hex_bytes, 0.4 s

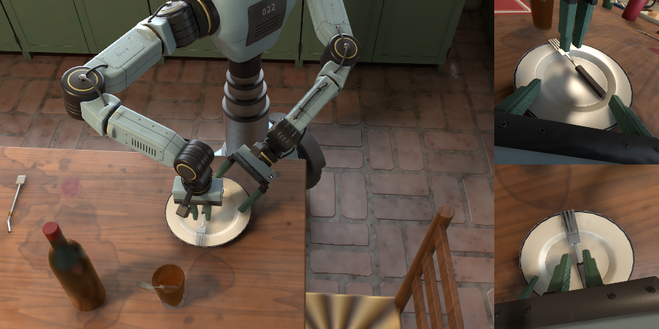R -136 1092 736, -1 100 0, -100 -1 8, 20. L -73 1118 819, -70 45 -56, -63 0 78, 110. Camera 1909, -2 77 63, 100 2 0

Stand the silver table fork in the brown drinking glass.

8068019387FD7FC819D12800800800800800800000
